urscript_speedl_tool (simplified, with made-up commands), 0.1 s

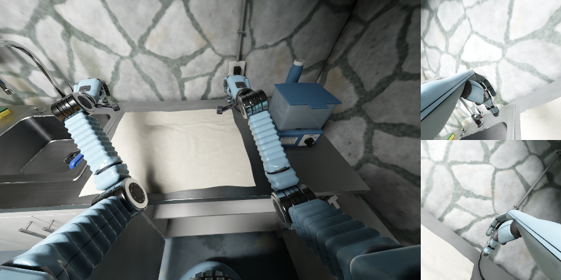R 80 328 598, -5 89 45, -10 -45 89, 34, tips 16 64 127, 25 115 127, 6 115 127, -12 115 122, -28 118 106. L -439 328 567, -16 90 42, 31 45 -84, 35, tips 16 -63 127, 25 -114 128, 6 -115 127, -11 -115 123, -28 -118 106. Camera 1400, 0 71 70, 100 0 0

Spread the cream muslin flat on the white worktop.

right: speedl(in_tool([0.012, -0.051, -0.074, 0.07, 0.02, -0.01]), a=5)
right: rq_move(174)
right: set_thumb([0.000, 0.000, 0.000])
right: set_index([0.000, 0.000, 0.000])
right: set_middle([0.000, 0.000, 0.000])
right: set_ring([0.000, 0.000, 0.000])
right: set_little([0.000, 0.000, 0.000])
left: speedl(in_tool([-0.024, 0.044, -0.076, 0.00, 0.00, 0.00]), a=5)
left: rq_move(173)
left: set_thumb([0.000, 0.000, 0.000])
left: set_index([0.000, 0.000, 0.000])
left: set_middle([0.000, 0.000, 0.000])
left: set_ring([0.000, 0.000, 0.000])
left: set_little([0.000, 0.000, 0.000])
